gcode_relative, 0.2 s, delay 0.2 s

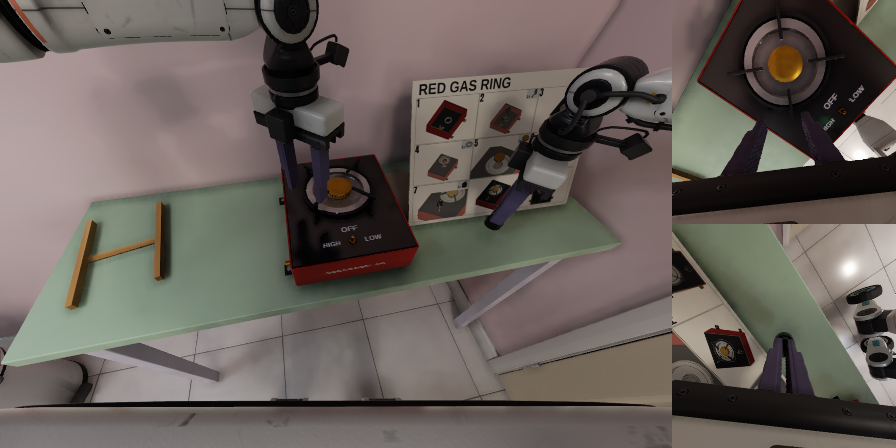R 478 -348 66, 0 0 -100, -84 54 0, 7. L 477 52 148, 0 -1 -100, -55 -83 0, 54. Base. Head 0 52. Camera 145 -1 466, 61 0 -79, 0 -100 0

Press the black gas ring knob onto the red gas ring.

T1 G91 G1 X-9.9 Y42.8 Z14.3 A0.2 B0.4 C-6.2 S0.4
T2 G91 G1 X-22.9 Y37.9 Z3.8 A0.4 B-0.2 C0.0 S99.7
